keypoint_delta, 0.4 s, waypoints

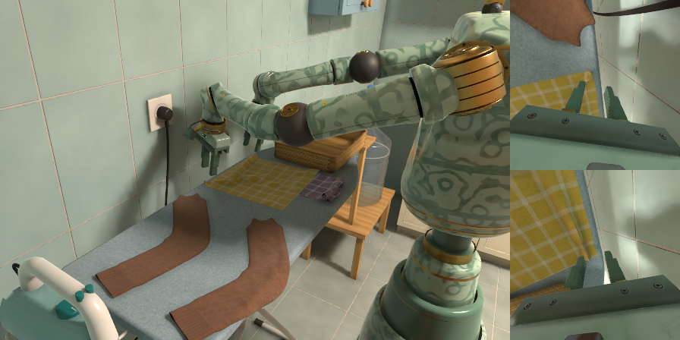R 2 486 1177, -21 97 9, -81 -22 54, 36. L -119 484 998, -12 99 10, -59 -15 80, 36. Base. Camera 1416, 1 44 90, 100 -3 0

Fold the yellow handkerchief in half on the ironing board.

R555432461557494478546519484 L556436441512511470548495492 B500500500
